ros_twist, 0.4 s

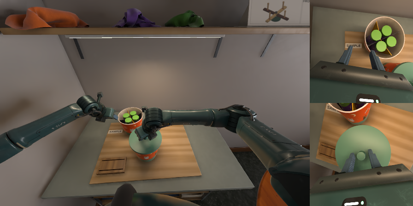R 453 -51 168, 36 14 -92, 36 -93 0, 40. L 609 124 192, 49 -19 -85, -35 -94 0, 52. Base. Camera 114 -20 627, 78 -19 -59, -23 -97 0

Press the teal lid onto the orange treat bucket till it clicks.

right_twist: {linear: {x: -0.010, y: -0.010, z: 0.123}, angular: {x: 0.00, y: 0.00, z: 0.00}}
right_gripper: {position: 0.040}
left_twist: {linear: {x: 0.000, y: 0.000, z: 0.000}, angular: {x: 0.00, y: 0.00, z: 0.00}}
left_gripper: {position: 0.052}
cmd_vel: {linear: {x: 0.000, y: 0.000}, angular: {z: 0.000}}
